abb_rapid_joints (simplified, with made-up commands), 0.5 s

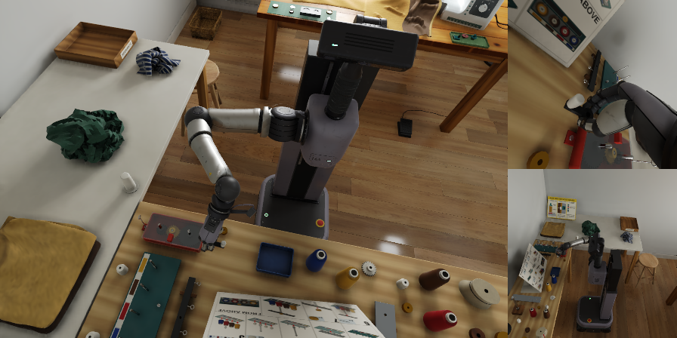R joints 112 86 74 122 -120 -75 58, 465 -321 841, 1 -6 -100, 94 -33 3, 14, tips 13 25 104, 20 50 105, 5 52 105, -8 36 47. Torso joints 609. Base. Camera 761 -202 1728, -55 -3 -83, -14 99 6
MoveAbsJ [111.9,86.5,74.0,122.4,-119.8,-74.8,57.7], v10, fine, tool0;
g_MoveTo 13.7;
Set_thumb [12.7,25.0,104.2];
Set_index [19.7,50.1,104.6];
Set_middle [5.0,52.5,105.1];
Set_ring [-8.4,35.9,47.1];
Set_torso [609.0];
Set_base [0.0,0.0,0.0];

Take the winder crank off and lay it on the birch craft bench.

MoveAbsJ [106.6,78.4,68.5,123.2,-129.5,-74.1,73.0], v150, fine, tool0;
g_MoveTo 0.0;
Set_thumb [13.0,37.4,100.6];
Set_index [18.9,45.5,103.0];
Set_middle [4.5,45.0,102.1];
Set_ring [-8.4,35.2,47.3];
Set_base [-0.1,-0.2,0.0];
